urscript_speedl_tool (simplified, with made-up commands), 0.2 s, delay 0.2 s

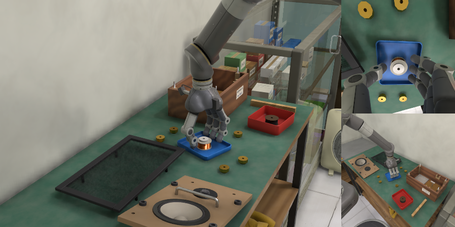R 99 644 1241, 4 100 3, 77 -6 64, 58, tips 0 -42 176, 30 40 178, 0 40 178, -30 40 178. Base. Camera 683, 0 41 91, 100 1 0

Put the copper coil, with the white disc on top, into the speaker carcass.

speedl(in_tool([-0.002, 0.000, 0.004, 0.00, 0.00, 0.00]), a=5)
rq_move(157)
set_thumb([0.000, 0.000, 0.000])
set_index([0.000, 0.000, 0.000])
set_middle([0.000, 0.000, 0.000])
set_ring([0.000, 0.000, 0.000])
set_base([0.000, 0.000, 0.00])
